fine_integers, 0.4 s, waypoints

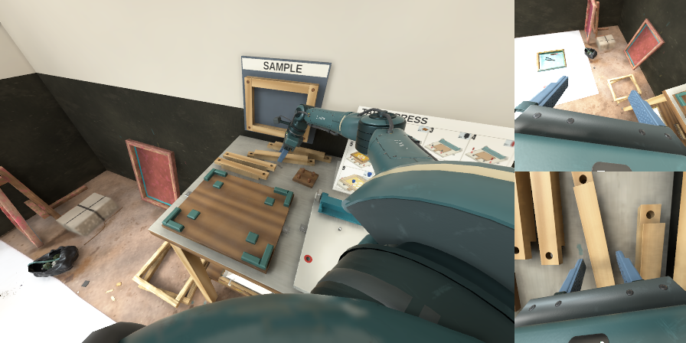R 552 -531 28, 26 21 -94, 65 -76 1, 56. L 330 417 320, 75 11 -66, 7 -99 -9, 110. Base. Head -37 41. Camera 96 -51 503, 60 -45 -66, -60 -80 0
55192,-53074,2812,-28064,-10384,-4919,5603,32990,41738,32016,-27608,-482,-12491,11000,0,0,0,-6487,7193

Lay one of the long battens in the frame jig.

55190,-53073,2512,-28073,-10384,-4937,5603,32999,41751,31992,-27613,-478,-12489,11000,1,6,1,-6343,7185
